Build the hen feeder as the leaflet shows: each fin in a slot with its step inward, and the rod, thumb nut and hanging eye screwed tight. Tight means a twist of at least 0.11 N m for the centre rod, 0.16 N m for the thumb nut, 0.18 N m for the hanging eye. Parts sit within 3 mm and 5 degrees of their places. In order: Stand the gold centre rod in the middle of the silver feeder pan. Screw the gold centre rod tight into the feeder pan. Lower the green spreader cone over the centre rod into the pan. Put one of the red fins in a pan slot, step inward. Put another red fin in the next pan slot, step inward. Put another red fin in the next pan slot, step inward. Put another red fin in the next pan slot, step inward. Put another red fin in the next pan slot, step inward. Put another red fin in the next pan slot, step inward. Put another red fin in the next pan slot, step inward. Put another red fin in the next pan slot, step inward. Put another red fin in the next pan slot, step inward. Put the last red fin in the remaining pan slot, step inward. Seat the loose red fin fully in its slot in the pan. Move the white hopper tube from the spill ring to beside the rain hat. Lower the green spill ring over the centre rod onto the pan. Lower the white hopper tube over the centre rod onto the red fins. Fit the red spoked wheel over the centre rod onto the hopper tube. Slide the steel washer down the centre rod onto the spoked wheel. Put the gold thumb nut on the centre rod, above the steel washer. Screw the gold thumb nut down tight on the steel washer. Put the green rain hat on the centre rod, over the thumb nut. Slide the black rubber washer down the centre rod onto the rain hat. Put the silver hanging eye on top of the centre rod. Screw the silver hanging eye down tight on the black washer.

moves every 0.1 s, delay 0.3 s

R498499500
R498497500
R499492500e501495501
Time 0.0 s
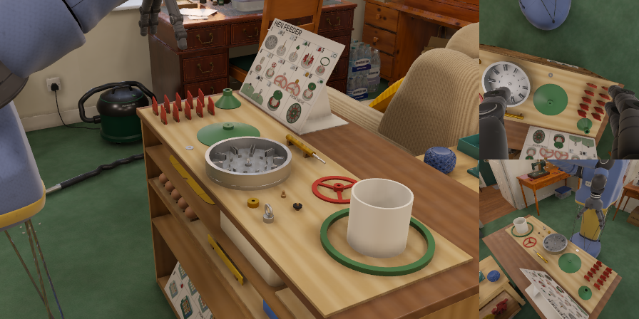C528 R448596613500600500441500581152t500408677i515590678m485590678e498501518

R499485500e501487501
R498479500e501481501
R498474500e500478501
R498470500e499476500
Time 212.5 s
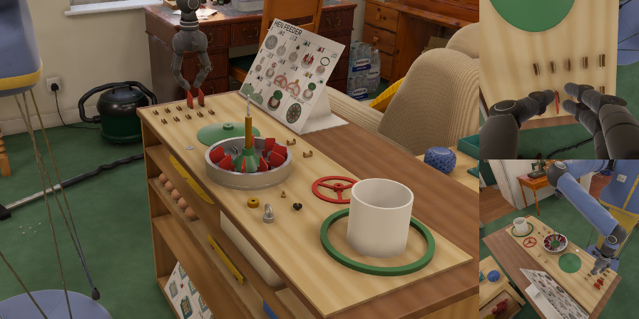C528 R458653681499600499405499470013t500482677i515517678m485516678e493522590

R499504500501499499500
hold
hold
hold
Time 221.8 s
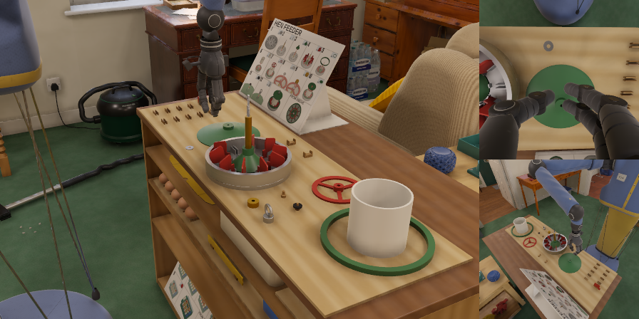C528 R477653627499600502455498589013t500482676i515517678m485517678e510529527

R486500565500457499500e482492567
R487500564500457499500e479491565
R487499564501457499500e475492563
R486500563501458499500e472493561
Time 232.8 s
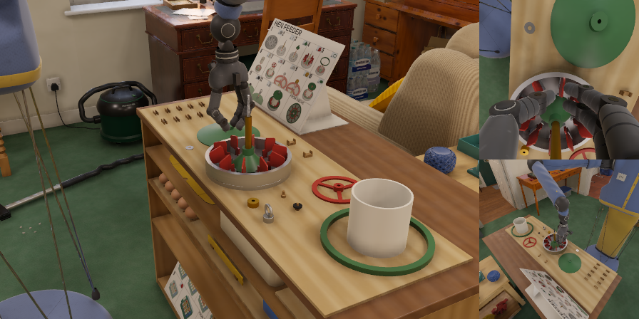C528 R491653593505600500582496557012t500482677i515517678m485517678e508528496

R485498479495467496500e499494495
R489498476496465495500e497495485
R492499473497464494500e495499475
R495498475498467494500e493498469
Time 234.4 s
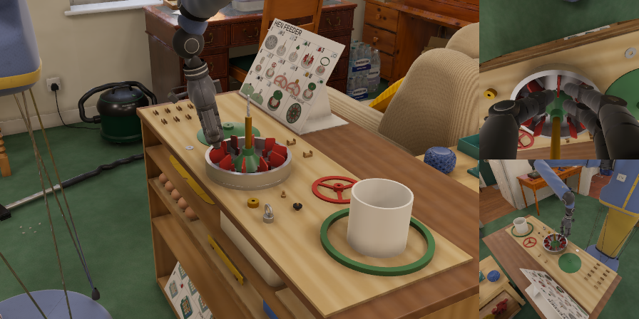C528 R481656572521598504486499599013t500482677i515517678m485517678e504524482

hold
hold
hold
hold
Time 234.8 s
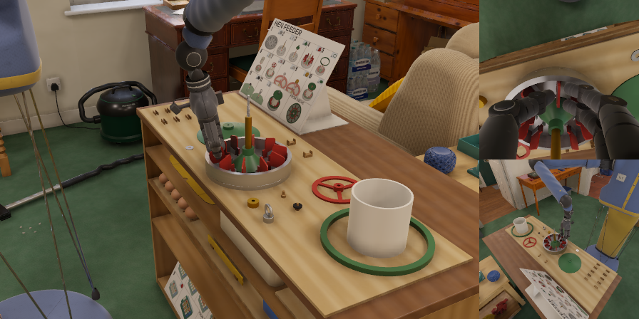C528 R482662572520598507485496599013t500482677i515517678m485517678e503530478

hold
Rt500505500i500495500m500495500
hold
Rt500505500i500495500m500495500
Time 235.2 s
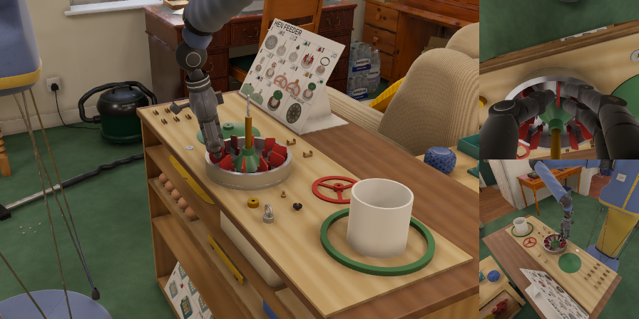C528 R482662572520598507485496599013t500482677i515517678m485517678e503530477

Rt500505500i500495500m500495500
Rt500505500i500495500m500495500
Rt500501500i500499500m500499500
Rt500505497i500497498m500496498
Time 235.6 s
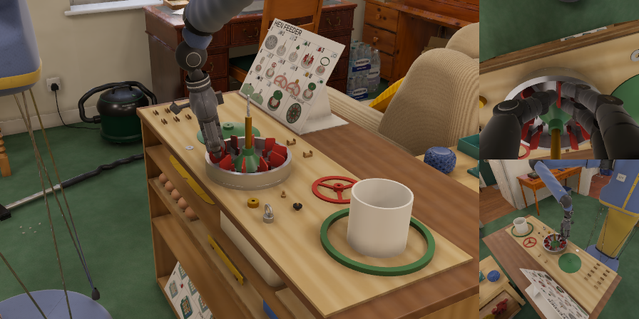C528 R482662572520598507485496599003t500487677i515512678m485512678e503530477

Rt500509495i500493496m500493496
Rt500512494i500491496m500491496
Rt500511495
R500497501499500503500
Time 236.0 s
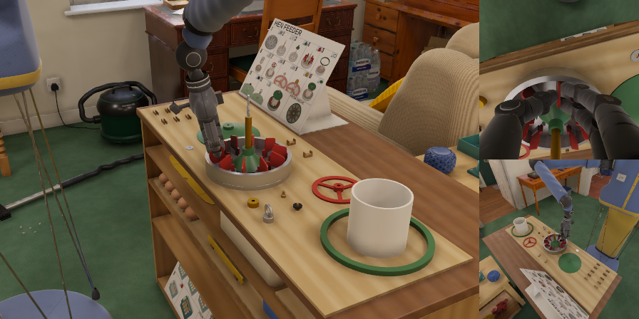C528 R482662572520598507485496599000t500488677i515511678m485511678e503530477

R501496501499500507500
R503495501499501509500
R502494501499501510500
R502494501499500509500
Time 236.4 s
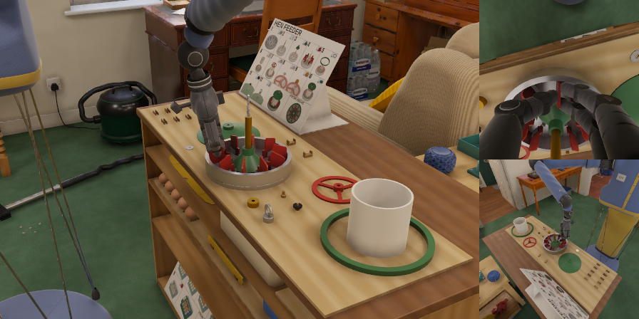C528 R482661572517598506485496599000t500489676i515510678m485510678e503530477

R501495501499500509500
R501496501
R499498501499500502500
hold
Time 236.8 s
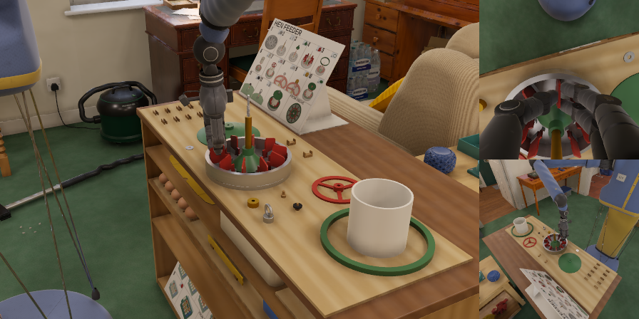C528 R483660572503600505487495599000t500489676i515510678m485510678e502528474

R499499500
hold
hold
hold
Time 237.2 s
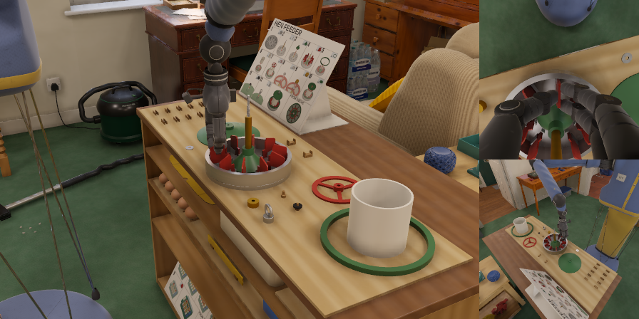C528 R483659572500600504487496599000t500489676i515510678m485510678e502528474

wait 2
R498501499502500500500
R497503499504500500500
R497504499
R498504500
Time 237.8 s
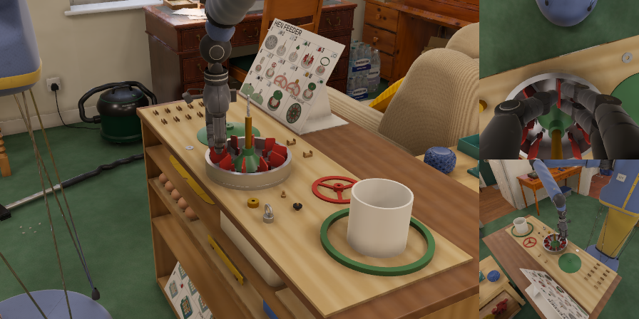C528 R483659572500600505487495599000t500489676i515510678m485510678e502528474

R499505501
R500507501
hold
R501504500500500501500
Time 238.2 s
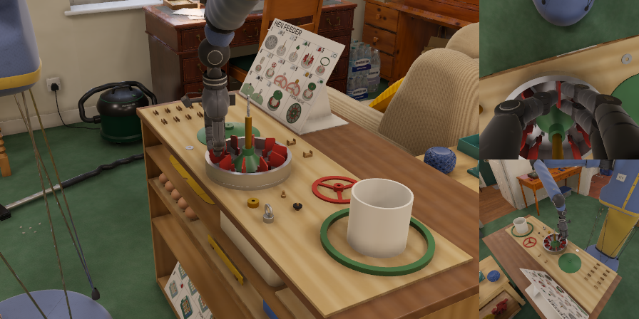C528 R482661572500600508487492599000t500489676i515510678m485510678e500529470

hold
hold
R499500501t500507497i500493497m500493497
R500499501t500502499i500498499m500498499
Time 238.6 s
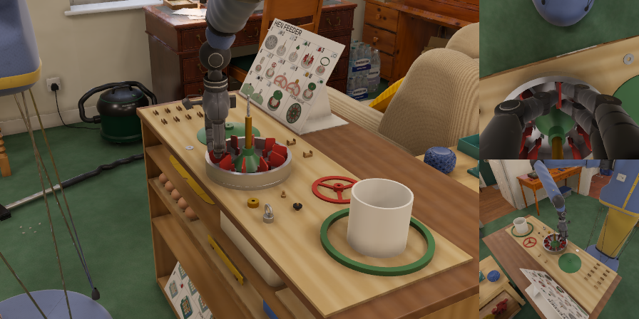C528 R483663572499600508487492599000t500489676i515511678m485510678e500531470

Rt500499500i500501500m500501500
R499499500500500499500t500498500i500502500m500502500
R497500500500500496500t500497500i500503500m500503500
R496499500500500494500t500496500i500504500m500504500
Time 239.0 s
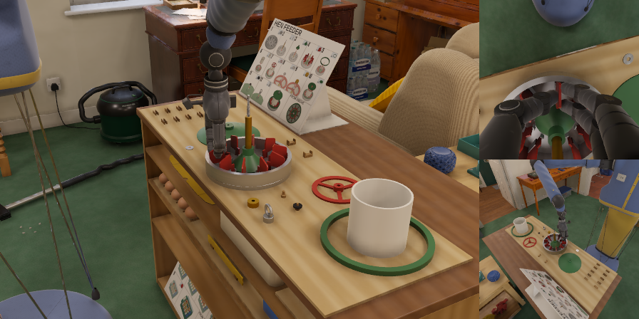C528 R483662572499600508487492599000t500489676i515511678m485511678e500531470

R496499500500500493500
R496498501500500492500i500503500m500503500
R496498501500501492500t500498501
R497497501500501492500
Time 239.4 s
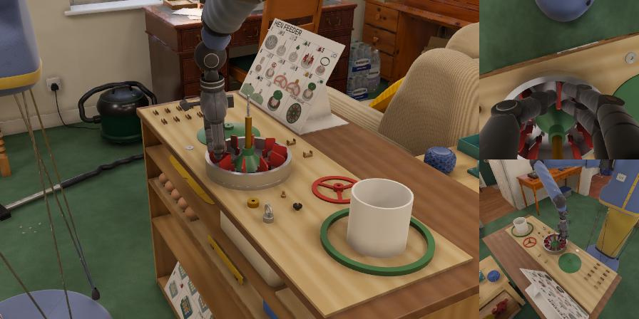C528 R483663572504600508487493599008t500485676i515515678m485515678e500531470

R497497500500500492500
R497498500499500493500
R497498500499500495500
R498498501500500498500t500499500
